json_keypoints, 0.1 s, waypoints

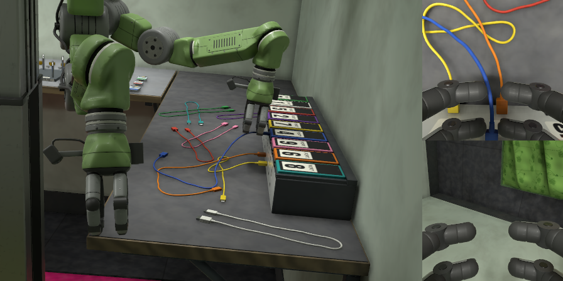R 160 -661 130, 7 -40 -91, 1 91 -40, 26, tips 18 -21 130, 18 21 130, -18 21 130, -18 -21 131. L 501 -8 88, -9 0 -100, 17 98 -2, 10, tips 18 14 130, 18 -13 130, -18 -13 130, -18 13 130. Base. Camera 190 -1385 523, 14 94 -31, 99 -12 8
{"right": {"points": [151.4, -612.4, 238.9, 160.1, -681.8, 138.8, 160.4, -639.8, 120.2], "thumb": [18.4, -20.8, 130.5], "index": [18.4, 21.2, 130.4], "middle": [-18.4, 21.2, 130.4], "ring": [-18.4, -21.0, 130.6]}, "left": {"points": [512.2, -7.7, 207.7, 503.7, 7.4, 88.0, 498.4, -22.6, 88.5], "thumb": [18.3, 13.9, 130.1], "index": [18.4, -12.6, 129.9], "middle": [-18.4, -12.8, 129.9], "ring": [-18.4, 12.8, 130.0]}, "base": [0.0, 0.0, 0.000]}

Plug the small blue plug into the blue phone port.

{"right": {"points": [151.5, -612.2, 239.1, 159.9, -681.6, 138.9, 160.4, -639.6, 120.4], "thumb": [18.4, -20.6, 130.7], "index": [18.4, 21.4, 130.5], "middle": [-18.4, 21.4, 130.5], "ring": [-18.4, -20.5, 130.7]}, "left": {"points": [513.3, -8.0, 207.2, 505.3, 10.1, 87.4, 498.9, -25.8, 88.0], "thumb": [18.3, 15.9, 131.1], "index": [18.4, -15.9, 130.9], "middle": [-18.4, -15.8, 130.9], "ring": [-18.4, 15.8, 131.0]}, "base": [0.5, -0.5, 0.000]}
